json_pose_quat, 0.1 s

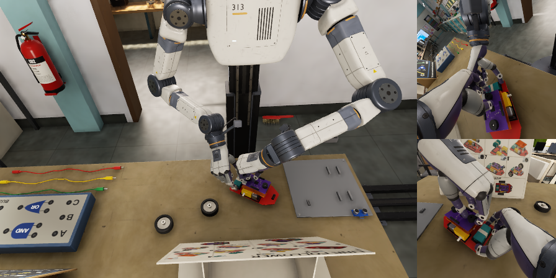R 380 -59 25, 16 51 -84, 96 -27 2, 34, tips 20 14 124, 16 82 125, 6 44 73, -10 40 65, -22 40 58. L 402 -22 68, 0 1 -100, 34 94 1, 11, tips 13 -29 124, 18 -65 125, 7 -45 69, -10 -42 61, -22 -41 55. Base. Camera 932 -108 771, -72 -5 -70, -1 100 -7
{"right": {"position": [0.380, -0.059, 0.025], "rotation": [0.161, -0.762, -0.583, -0.229], "gripper": 0.034, "thumb": [0.020, 0.014, 0.124], "index": [0.016, 0.082, 0.125], "middle": [0.006, 0.044, 0.073], "ring": [-0.010, 0.040, 0.065], "little": [-0.022, 0.040, 0.058]}, "left": {"position": [0.402, -0.022, 0.068], "rotation": [0.002, -0.174, -0.985, -0.005], "gripper": 0.011, "thumb": [0.013, -0.029, 0.124], "index": [0.018, -0.065, 0.125], "middle": [0.007, -0.045, 0.069], "ring": [-0.010, -0.042, 0.061], "little": [-0.022, -0.041, 0.055]}, "base": [0.000, 0.000, 0.000]}

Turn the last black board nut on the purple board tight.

{"right": {"position": [0.378, -0.061, 0.015], "rotation": [0.161, -0.765, -0.583, -0.220], "gripper": 0.032, "thumb": [0.015, 0.015, 0.124], "index": [0.015, 0.079, 0.125], "middle": [0.006, 0.044, 0.072], "little": [-0.021, 0.040, 0.058]}, "left": {"position": [0.403, -0.022, 0.067], "gripper": 0.003, "thumb": [0.017, -0.037, 0.123], "index": [0.016, -0.057, 0.124]}}
